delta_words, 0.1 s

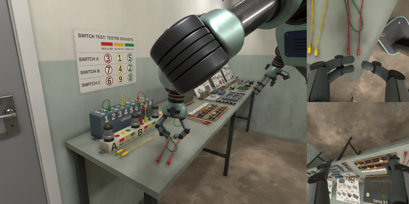R 639 197 999, -3 89 45, -87 19 -45, 126, tips 0 -75 146, 12 74 147, -12 74 147. L 70 315 609, -7 100 2, 94 7 -33, 14, tips 0 16 130, 12 -15 130, -12 -15 131. Base. Camera 420, 0 28 96, 100 -1 0

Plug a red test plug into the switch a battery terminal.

R near 1 L left 1 down 20 close 1t500501500i500500500m500500500 B500500500
